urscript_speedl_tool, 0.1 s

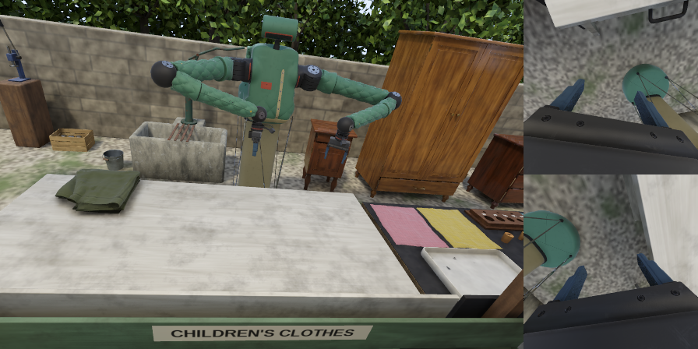R 40 623 1377, 2 99 -17, -8 -17 -98, 91. L 502 621 1397, -4 100 -1, -94 -4 34, 90. Base. Camera 1565, 6 48 87, 99 -12 0

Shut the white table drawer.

halt
